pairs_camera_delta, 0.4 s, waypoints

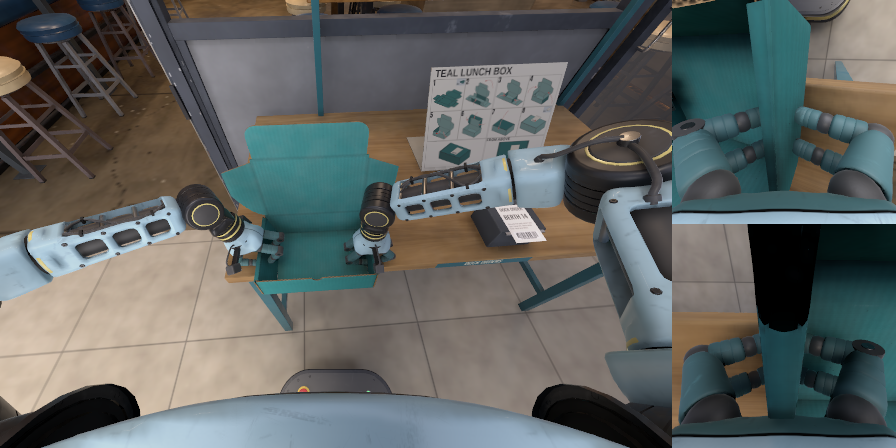R 82 93 642, 0 58 82, -100 8 -5, 3, tips 19 -10 106, 19 9 106, -19 8 106, -19 -11 106. L -166 85 612, 36 53 77, -93 26 26, 16, tips 18 16 107, 19 -17 108, -19 -17 108, -19 16 106. Base. Head 0 54. Camera 1355, 0 -58 -81

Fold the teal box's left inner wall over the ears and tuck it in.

R: position x=+1 y=+6 z=+8 rotation rx=-0.2 ry=-0.1 rz=-0.3 grip=-3 thumb thumb_x=+0 thumb_y=+11 thumb_z=-9 index index_x=+0 index_y=-15 index_z=-16 middle middle_x=+0 middle_y=-14 middle_z=-14 ring ring_x=+0 ring_y=+17 ring_z=-15 | L: position x=-2 y=-2 z=+0 rotation rx=+0.4 ry=+2.1 rz=-1.6 grip=-15 thumb thumb_x=+0 thumb_y=-5 thumb_z=-2 index index_x=+0 index_y=+11 index_z=-7 middle middle_x=+0 middle_y=+12 middle_z=-8 ring ring_x=+0 ring_y=-7 ring_z=-4 | base forward=+0 left=+0 turn_left=+0.0
